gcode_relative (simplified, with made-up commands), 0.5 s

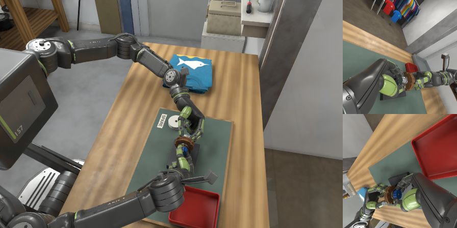R 594 30 95, -28 95 -12, 38 0 -93, 23, tips 15 29 124, 24 67 126, 6 67 125, -10 40 65, -21 39 59. L 592 94 94, -10 -97 -22, -96 3 28, 15, tips 15 -33 124, 24 -62 125, 6 -63 124, -10 -43 56, -22 -42 51. Base. Camera 664 -398 742, -16 65 -74, 97 25 1

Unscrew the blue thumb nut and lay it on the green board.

T1 G91 G1 X-1.4 Y0.0 Z-0.6 A0.4 B-54.5 C-0.6 S5.6
T1 M100 (thumb) 0.5 8.7 -3.0
T1 M100 (index) -1.3 -3.9 -1.3
T1 M100 (middle) 0.0 -3.6 -1.7
T1 M100 (ring) 0.1 0.0 -4.5
T1 M100 (little) 0.2 0.7 -2.5
T2 G91 G1 X2.9 Y-0.5 Z-0.3 A2.1 B51.7 C1.0 S0.1
